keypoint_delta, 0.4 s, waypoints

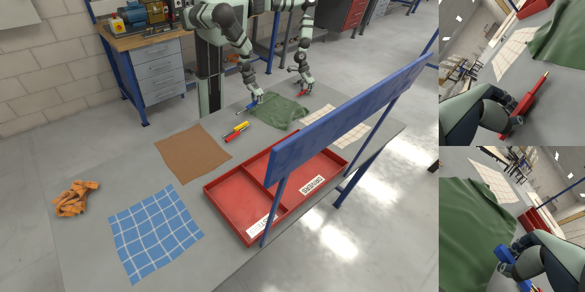R 190 697 992, 0 100 -1, 68 -1 -73, 16, tips 13 22 104, 17 50 106, 3 50 105, -10 53 102. L 513 753 1189, 0 100 -1, -61 1 79, 15, tips 13 -24 104, 18 -51 105, 4 -52 105, -10 -51 102. Base. Camera 770, -1 72 69, 100 1 0

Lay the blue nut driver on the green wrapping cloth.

R516497514508499490489500511t502520494i500485494m501493497r500499500 L500502499508500491491500513t500481494i499510496m500505498r500502499 B500500500
